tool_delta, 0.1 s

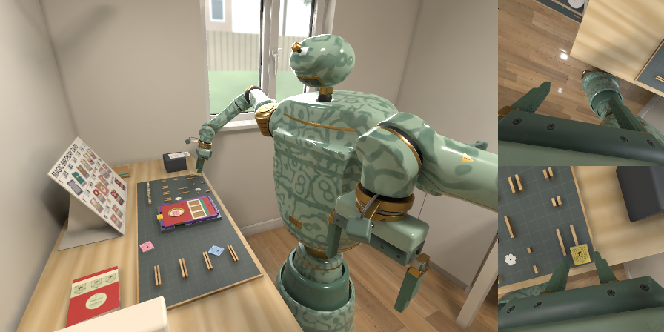R -262 507 1164, -28 96 -10, -34 0 94, 45. L 186 305 288, 1 100 1, -55 0 83, 110. Base. Camera 555, 0 39 92, 100 -1 0

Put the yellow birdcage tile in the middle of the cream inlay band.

R499499515500501500500 L500500500 B500500500
